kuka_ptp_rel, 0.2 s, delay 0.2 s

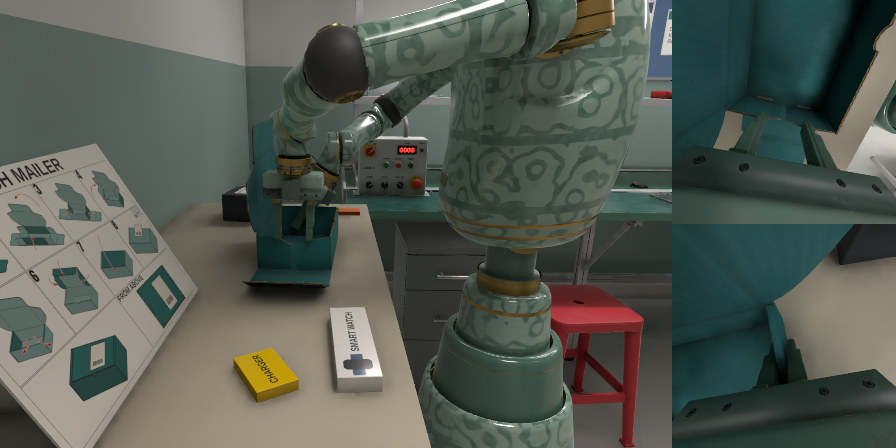R joints 50 43 -82 109 47 -83 101, 458 -191 37, 49 -2 -87, -4 -100 0, 10. L joints 82 15 -105 88 101 -84 10, 440 38 81, 1 -1 -100, -100 3 -2, 49. Torso joints 384. Base. Camera 334 938 361, 2 -96 -28, -100 -3 1

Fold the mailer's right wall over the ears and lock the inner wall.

R: PTP_REL {A1 0.12, A2 -0.47, A3 -1.11, A4 -1.34, A5 -0.97, A6 1.46, A7 0.10}
R: GRIP(8.4)
L: PTP_REL {A1 -0.14, A2 -0.07, A3 -0.01, A4 -0.23, A5 -0.05, A6 0.09, A7 -0.17}
L: GRIP(51.2)
SET_torso({t1 0.8})
